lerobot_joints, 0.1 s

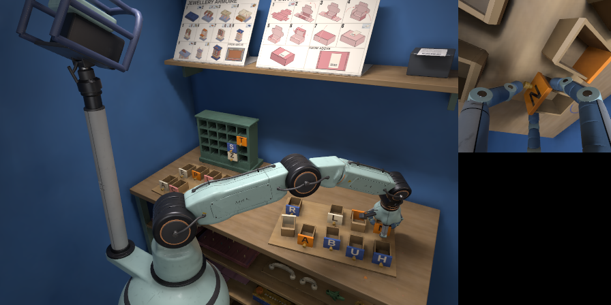R joints 43 69 41 22 57 -65, 572 -469 46, 31 5 -95, 93 18 31, 52, tips 0 -29 147, 31 17 148, -33 17 148. Torso joints 307. Base. Camera -458 -532 871, 71 52 -47, 56 -82 -6
{"j1.pos": 43.5, "j2.pos": 69.0, "j3.pos": 40.7, "j4.pos": 21.9, "j5.pos": 56.9, "j6.pos": -64.5, "grip.pos": 36, "thumb_x.pos": 0.0, "thumb_y.pos": -29.0, "thumb_z.pos": 146.5, "index_x.pos": 31.3, "index_y.pos": 16.7, "index_z.pos": 148.2, "middle_x.pos": -32.6, "middle_y.pos": 17.2, "middle_z.pos": 147.7, "t1.pos": 307.1, "forward.pos": 0.0, "left.pos": 0.0, "turn_left.pos": 0.0}

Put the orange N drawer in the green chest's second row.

{"j1.pos": 43.5, "j2.pos": 69.1, "j3.pos": 40.7, "j4.pos": 21.8, "j5.pos": 56.9, "j6.pos": -64.5, "grip.pos": 32, "thumb_x.pos": 0.0, "thumb_y.pos": -16.9, "thumb_z.pos": 146.5, "index_x.pos": 31.7, "index_y.pos": 18.8, "index_z.pos": 146.4, "middle_x.pos": -32.9, "middle_y.pos": 19.1, "middle_z.pos": 146.0, "t1.pos": 307.0, "forward.pos": 0.0, "left.pos": -0.1, "turn_left.pos": 0.0}
